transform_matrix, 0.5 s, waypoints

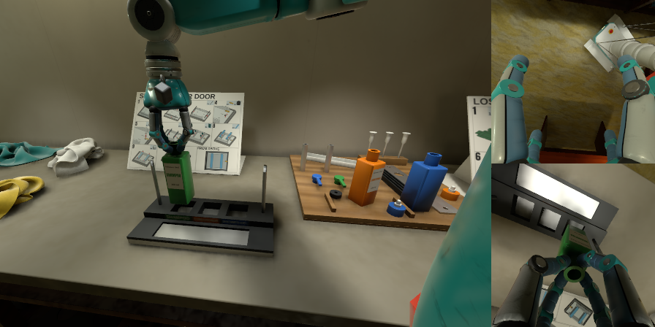R 514 -238 982, 1 0 -100, 96 28 1, 17, tips 0 -13 123, 15 0 122, 0 17 123, -15 0 122. L 347 300 1225, 0 0 -100, 0 -100 0, 126, tips 0 73 123, 73 0 123, 0 -73 123, -73 0 123. Base. Head -46 23. Camera 141 -66 1105, 64 -66 -39, -72 -70 0
right matrix: -0.285 0.959 0.006 0.514 0.959 0.285 0.002 -0.238 0.000 0.006 -1.000 0.982; gripper: 0.017; thumb: 0.000 -0.013 0.123; index: 0.015 0.000 0.122; middle: 0.000 0.017 0.123; ring: -0.015 0.000 0.122
left matrix: 1.000 -0.001 -0.003 0.347 -0.001 -1.000 -0.001 0.300 -0.003 0.001 -1.000 1.225; gripper: 0.126; thumb: 0.000 0.073 0.123; index: 0.073 0.000 0.123; middle: 0.000 -0.073 0.123; ring: -0.073 0.000 0.123
base: 0.000 0.000 0.000
head: -0.797 0.404

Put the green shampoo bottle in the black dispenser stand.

right matrix: -0.285 0.959 0.006 0.511 0.959 0.285 0.002 -0.237 0.000 0.007 -1.000 0.977; gripper: 0.002; thumb: 0.000 0.001 0.115; index: -0.003 0.000 0.112; middle: 0.000 -0.003 0.112; ring: 0.003 0.000 0.112
left matrix: 1.000 0.000 -0.001 0.347 0.000 -1.000 0.000 0.300 -0.001 0.000 -1.000 1.225
base: 0.000 0.000 0.001
head: -0.794 0.403
